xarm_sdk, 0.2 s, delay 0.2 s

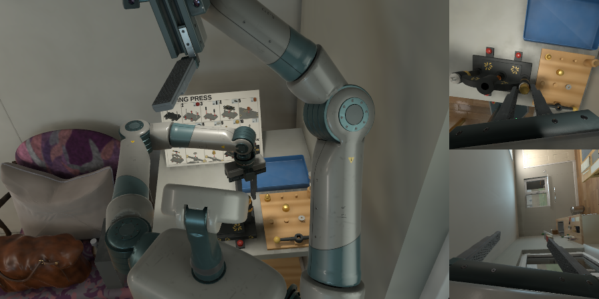R -2 -6 1904, -93 -35 8, 1 -25 -97, 128. L 556 194 1009, -1 0 -100, 75 -66 0, 36. Base. Camera -316 -307 2119, 63 41 -66, 49 -87 -7
right.set_servo_cartesian([-2.5, -6.3, 1903.6, -85.0, 13.4, 112.0])
right.set_gripper_position(850)
left.set_servo_cartesian([555.8, 194.2, 1009.2, -179.8, 0.3, 48.7])
left.set_gripper_position(242)
base.move(0.0, 0.0, 0.0)

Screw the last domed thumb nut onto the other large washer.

right.set_servo_cartesian([-2.0, -6.2, 1903.6, -85.0, 13.4, 112.0])
left.set_servo_cartesian([571.7, 180.9, 1034.3, -180.1, -0.1, 63.4])
base.move(0.2, -0.1, 0.0)
